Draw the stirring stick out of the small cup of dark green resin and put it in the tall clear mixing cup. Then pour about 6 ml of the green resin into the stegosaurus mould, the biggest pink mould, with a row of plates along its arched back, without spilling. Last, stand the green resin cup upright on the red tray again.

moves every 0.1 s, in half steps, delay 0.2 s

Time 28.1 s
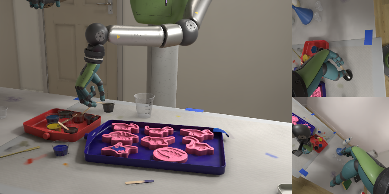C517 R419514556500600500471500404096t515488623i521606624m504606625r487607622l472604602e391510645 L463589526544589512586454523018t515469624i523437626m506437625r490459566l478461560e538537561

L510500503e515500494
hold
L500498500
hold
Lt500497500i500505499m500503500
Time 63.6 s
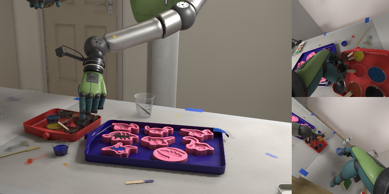C517 R419514556499600500471500404096t515488623i521606624m504606625r487607622l472604602e391510645 L456590484483598494482503598022t515479625i515428625m506456567r490458559l478459554e532522554

hold
hold
hold
L500500500
hold
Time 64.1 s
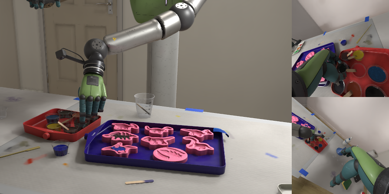C517 R419514556500600500471500404096t515488623i521606624m504606625r487607622l472604602e391510645 L456591484483598494482503598022t515479625i515428625m506456567r490458559l478459554e531522554

Lt500493499i500506499
Lt500497500i500503500
Lt500501500i500499500
hold
Lt500502500i500498500
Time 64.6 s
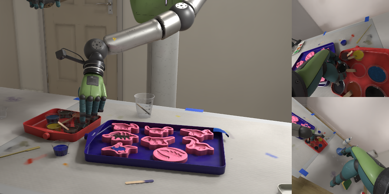C517 R419514556500600500471500404096t515488623i521606624m504606625r487607622l472604602e391510645 L456591484483598494482503598024t515480625i515427626m506456567r490458559l478459554e531522554

Lt500502500i500498500
Lt500503500i500497500
Lt500503500m500500501r500500501l500500501
Lt500502500m500501504r500501503l500501502
Lm500501505r500501505l501502503
